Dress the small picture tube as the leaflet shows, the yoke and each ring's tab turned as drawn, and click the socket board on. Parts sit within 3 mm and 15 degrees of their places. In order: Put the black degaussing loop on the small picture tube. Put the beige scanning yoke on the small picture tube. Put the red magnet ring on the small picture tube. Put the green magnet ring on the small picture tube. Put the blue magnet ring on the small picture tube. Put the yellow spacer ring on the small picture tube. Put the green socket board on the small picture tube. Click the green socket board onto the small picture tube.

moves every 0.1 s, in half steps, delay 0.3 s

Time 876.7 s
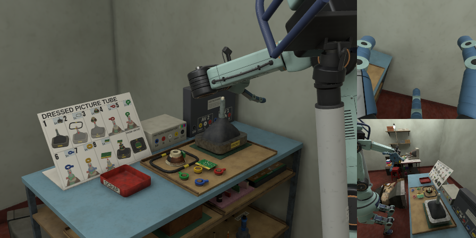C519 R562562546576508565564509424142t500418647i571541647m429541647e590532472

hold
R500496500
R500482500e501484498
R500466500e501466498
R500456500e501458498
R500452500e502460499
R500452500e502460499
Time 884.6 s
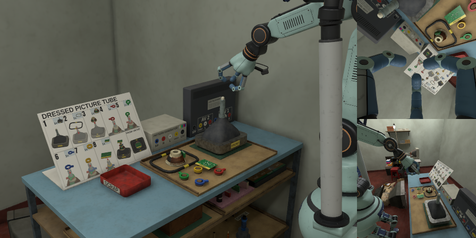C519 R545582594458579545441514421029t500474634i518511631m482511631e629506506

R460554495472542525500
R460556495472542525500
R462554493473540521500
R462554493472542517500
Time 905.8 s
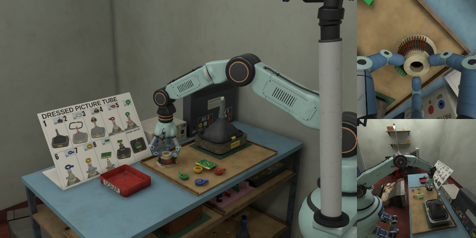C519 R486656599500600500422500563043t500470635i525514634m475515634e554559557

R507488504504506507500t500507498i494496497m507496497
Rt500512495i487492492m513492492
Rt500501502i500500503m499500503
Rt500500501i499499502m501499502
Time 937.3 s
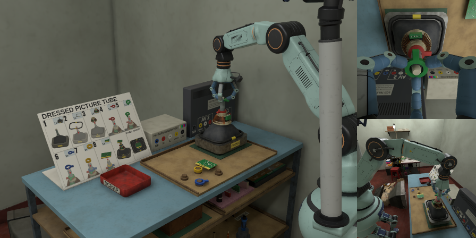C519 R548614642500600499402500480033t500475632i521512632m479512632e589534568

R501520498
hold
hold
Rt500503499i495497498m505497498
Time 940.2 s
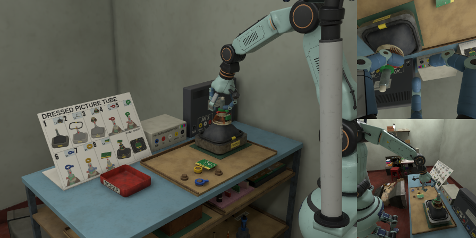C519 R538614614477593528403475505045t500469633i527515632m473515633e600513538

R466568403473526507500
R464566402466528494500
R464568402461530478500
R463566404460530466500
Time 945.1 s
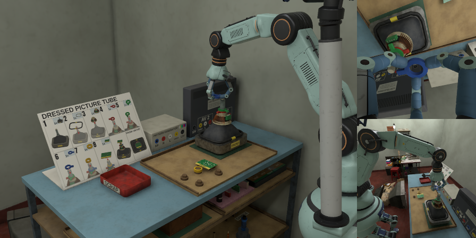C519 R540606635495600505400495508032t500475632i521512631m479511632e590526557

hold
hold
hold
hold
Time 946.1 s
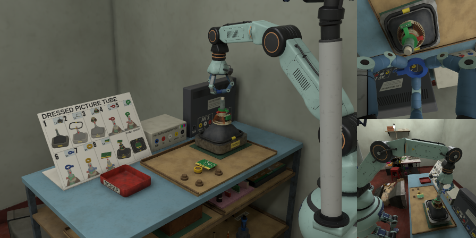C519 R543605644499600499400499506032t500475632i521512631m479511632e587538570

R533512487501500496500
R529524487501500496500
R517540492501500496500
R507540498
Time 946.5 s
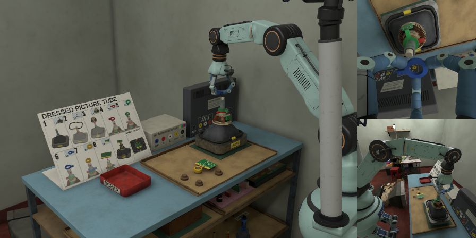C519 R545606643500600500400500506032t500475632i521512631m479511632e587537569

R502532499
R500534500
R500542500
R500540500
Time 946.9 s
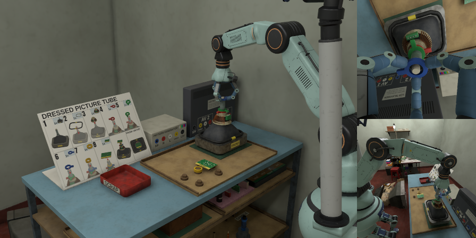C519 R548613642502600500400502506032t500475632i521512631m479511632e589534568

R500532500i495496498m506496497
R500516500
R500506500
hold
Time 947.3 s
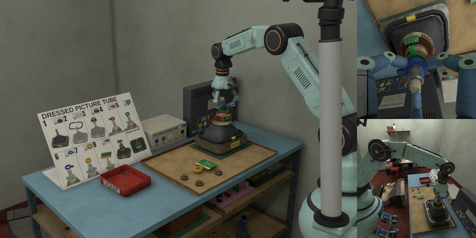C519 R548621642503600500400502506032t500475632i521512631m479511632e588536569

hold
Rt500503498i495498498m504497498
Rt500501499i498499499m502499499
R500498500t500499500i501500500m499501500
Rt500497500i503501500m497502500
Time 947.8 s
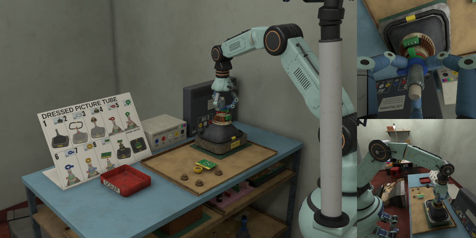C519 R548623642502600500400502506032t500475632i521511632m479511632e588536569

Rt500495500i505502500m496502500
Rt500495500i505504500m495503500
Rt500497500i503503500
Rm498502500
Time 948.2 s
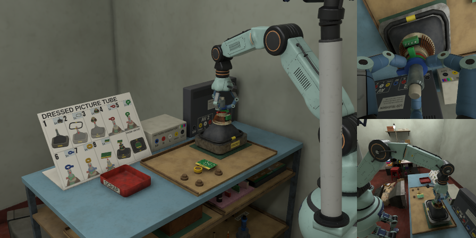C519 R548623642502600500400502506037t500473632i523512632m477513632e588536569

hold
hold
R500474500t500501501i498499500m502499500
R498446499t500503500i495498498m505497498
R495428494t500501500i499500500m501499500
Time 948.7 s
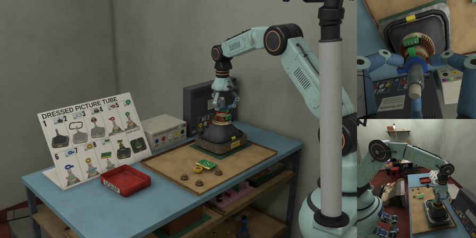C519 R548623642502600500400502506046t500469632i527515632m473515632e588536569

R492426483500502500500t500502499i497498499m503498499
R482442461505506504500t500499500i502501501m498501501
R472468440512508510500i502501501
R465496419525510522500
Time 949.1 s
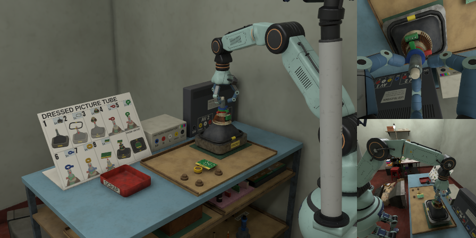C519 R548613642502600500400502506040t500470632i524514631m476514632e588534567

R462522408536512535500
R463544406536514542500
R465560411530514542500
R466574415513514533500
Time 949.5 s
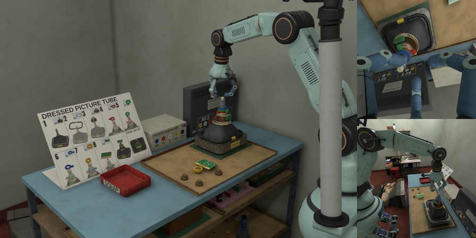C519 R542605630494599511401493512043t500470632i526515632m475514632e592522553

R465580419498514520500
R462586422487514509500
R463586425478514498500
R464584429468514482500
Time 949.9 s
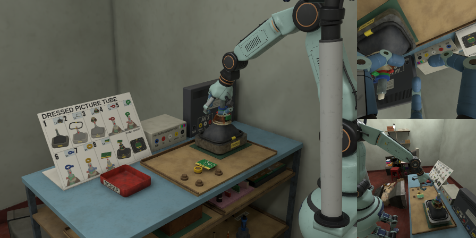C519 R533617611470589534409463518044t500470632i526515632m474515632e600513537

R464580431459514467500
R463576435461512462500
R465570440469510464500
R476554454481506478500
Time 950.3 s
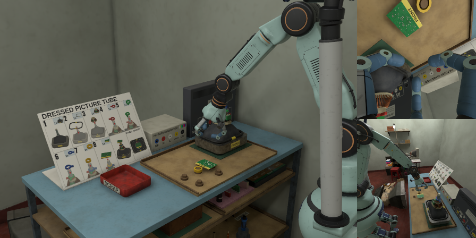C519 R525636594475594523411468533044t500470632i526515632m474515632e590518541

R485538466491502489500
R494518484
R497506495
hold
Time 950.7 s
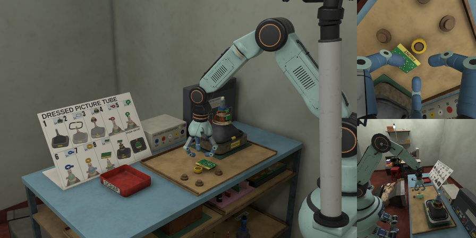C519 R518651581499600501410499544044t500470632i526515632m474515632e573530547

hold
R500516500499486502500
R498532499499474502500
R498542499500476500500
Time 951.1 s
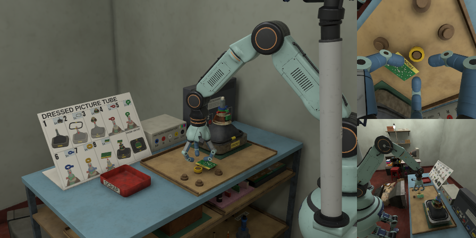C519 R517653579501600500410501544044t500470632i526515632m474515632e571531547

R498544499500482500500
R498540499
R500528500
R500514500
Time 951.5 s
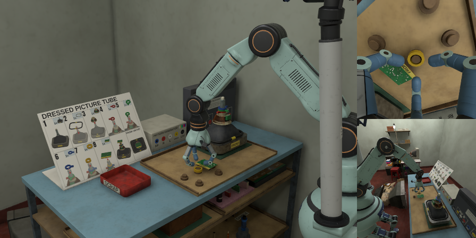C519 R517659579500600500405500532044t500470632i526515632m474515632e569534548

hold
hold
Rt500504500i495497500m505497500
Rt500510500i490494500m510494500
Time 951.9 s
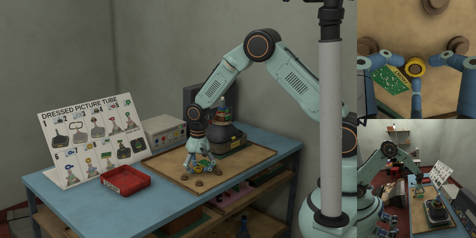C519 R517666579500600500404500528044t500470632i526515632m474515632e566538550

Ri493496500m507496500
Rt500502499i498499498m502499498
Rt500502497i497498496m504498496
Rt500504497i494497495m506497495
Ri495497497m505497497
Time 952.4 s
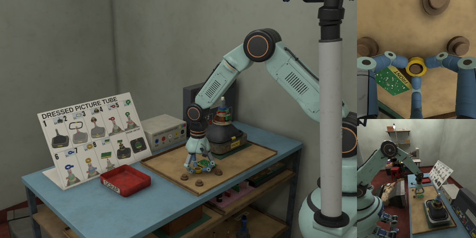C519 R517666579500600500404500528030t500476633i520512633m480511633e566538550

Rt500505499i495497498m506497498
R500498500
R499486502
R503468505t500504498
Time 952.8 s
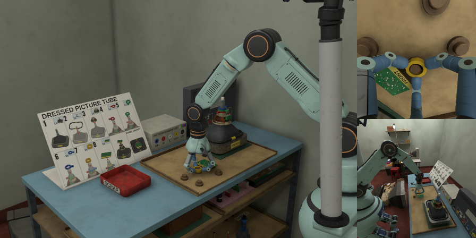C519 R517666579500600500404500528030t500477631i520512631m480511631e566538550

R508448517503500505500
R515434535507500510500
R525426557515500519500
R531422573525500530500
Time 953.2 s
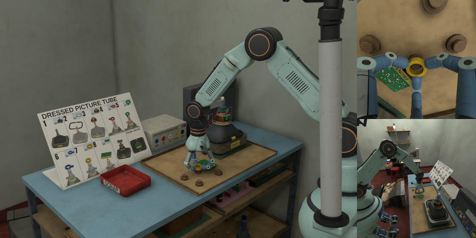C519 R517662579500600500404500528029t500477632i520512631m480512632e567536549

R535420581530500532500
R536420583530500527500
R534420585521500514500
R531420586512502503500
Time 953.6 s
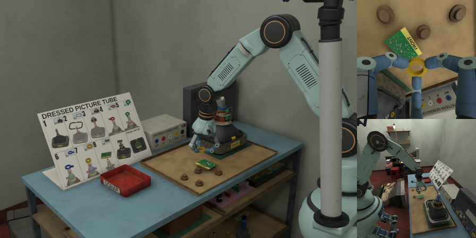C519 R521647591485598511405483527029t500477632i520512631m481512632e580525547

R531420588504502495500
R531424588496502486500
R529424594483502479500
R529428596471500471500
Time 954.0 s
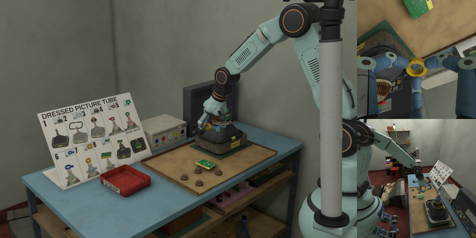C519 R529628610474593527408467523029t500477632i520512631m481512632e593517543

R529438594469500470500
R530450590472500475500
R526468570482500484500
R518486547492500493500
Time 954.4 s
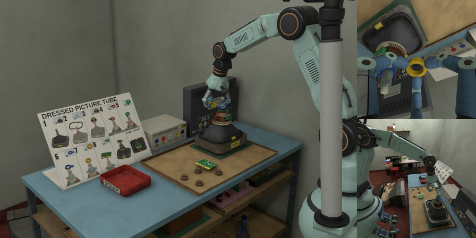C519 R536612629487598515405484526029t500477632i520512631m481512632e592522553

R508496521
R502500507
hold
hold
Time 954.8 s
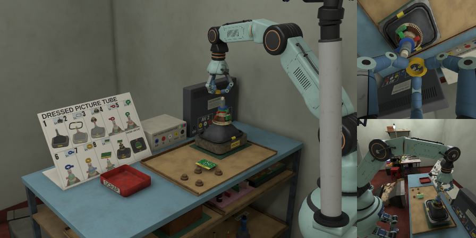C519 R543604644499600500404499527029t500477632i520512631m481512632e587537569

R515506492501500498500
R530512484499500496500
R527526485499500496500
R516540494499500496500
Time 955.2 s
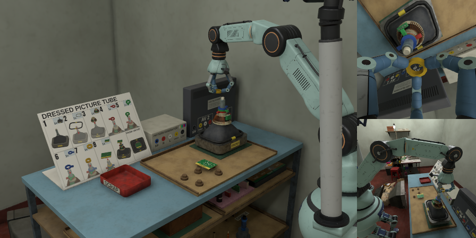C519 R543604645500600500404500527029t500477632i520512631m481512632e587538570

R506538500
R502530501
R501532498
R500538500
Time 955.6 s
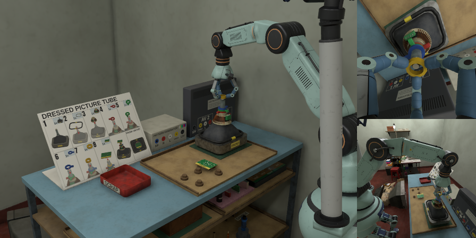C519 R548611642503600500404503528029t500477632i520512631m481512632e589535568

R500536500
R500528500t500505497i495497498
R500516500
hold
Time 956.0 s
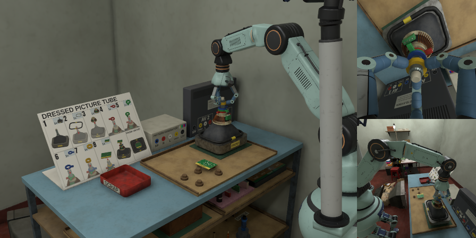C519 R548618642503600500404503528029t500477632i520512631m481511632e588536569

hold
Rt500504498i495497498
Rt500498504i501500505m499500504
Rt500480514i518510515m482510515
Rt500458517i534519517m461522517
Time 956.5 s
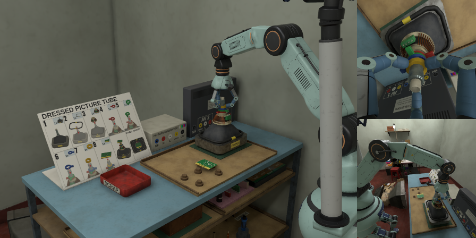C519 R548621642503600500404503528029t500477632i520512632m481511632e588536569

Rt500450509i546526512m454527508
Rt500467501i532519502m467519500
Rt500482497m483510497
Rt500492498i510506497
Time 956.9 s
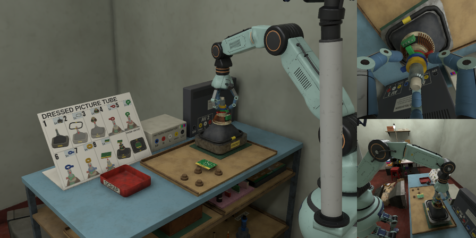C519 R548620642503600500404503528068t500456646i535520646m463521647e588536569

Rt500495499i506503498
Ri504502499
R500494500t500507501i494496500m506496500
R500468500t500514500i489494500m511494500
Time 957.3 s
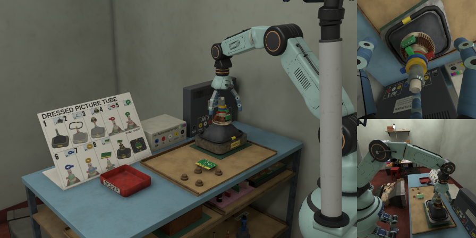C519 R548621642503600500404503528142t500420647i567539648m429541647e588537569

R498438499500502500500i490494500
R499410498500504500500t500508499i491495499m509495499
R496398491502506501500t500505500i490494500m509495500
R490414470510510507500t500504500i490494500m510494500
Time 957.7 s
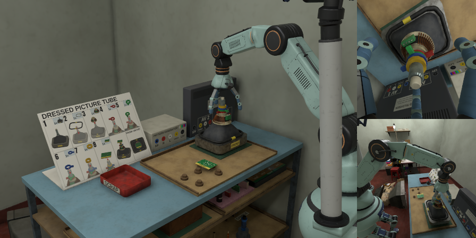C519 R548618642503600500404503528132t500426647i564537647m435537647e588536569

R481442444520512516500t500505500i489494500m510494500
R473466419533514528500t500507500i490494500m510494500
R471488406541516539500t500508500i491495500m510494500
R469516399539516547500t500509500i496497500m504498500
